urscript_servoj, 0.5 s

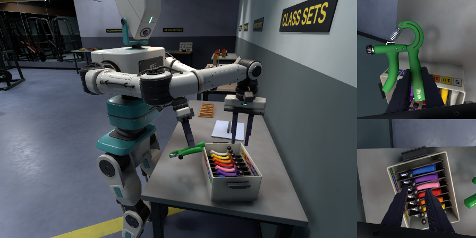R joints 93 17 -86 67 -89 95 -42, 560 -97 237, 0 1 -100, -100 -4 0, 34. L joints 74 3 -88 112 51 -93 -41, 374 -98 166, 38 -18 -91, -48 80 -36, 21. Torso joints 388. Base. Camera 616 -768 606, -38 83 -40, 91 41 -1
servoj([1.6198, 0.3043, -1.5090, 1.1747, -1.5560, 1.6522, -0.7412]) # right
rq_move(187) # right
servoj([1.2868, 0.0584, -1.5277, 1.9619, 0.8857, -1.6299, -0.7156]) # left
rq_move(213) # left
set_torso([0.388])
set_base([0.000, 0.000, 0.0000])

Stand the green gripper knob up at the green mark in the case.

servoj([1.7884, 0.3369, -1.4677, 1.3126, -1.4144, 1.7867, 0.3047]) # right
servoj([1.1335, 0.3262, -1.7660, 2.2167, -0.0115, -1.4993, -0.2277]) # left
rq_move(255) # left
